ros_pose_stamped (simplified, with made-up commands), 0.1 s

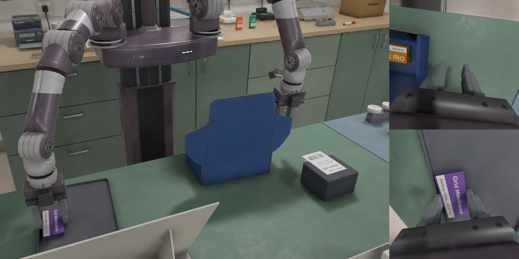R 505 -463 24, 0 0 -100, 5 100 0, 52. L 428 309 136, -16 1 -99, 8 100 0, 34. Base. Camera 1343 -424 689, -81 36 -46, 40 92 1
right_pose: {position: {x: 0.5054, y: -0.4633, z: 0.0242}, orientation: {x: 0.023, y: 1.000, z: -0.002, w: 0.002}}
right_gripper: {position: 0.0517}
left_pose: {position: {x: 0.4284, y: 0.3088, z: 0.1360}, orientation: {x: -0.039, y: -0.996, z: -0.004, w: 0.081}}
left_gripper: {position: 0.0342}
base: {forward: 0.0000, left: 0.0000, turn_left: 0.000}

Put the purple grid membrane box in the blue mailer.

right_pose: {position: {x: 0.5042, y: -0.4563, z: 0.0427}, orientation: {x: 0.019, y: 1.000, z: -0.002, w: 0.001}}
right_gripper: {position: 0.0508}
left_pose: {position: {x: 0.4284, y: 0.3086, z: 0.1361}, orientation: {x: -0.039, y: -0.996, z: -0.003, w: 0.081}}
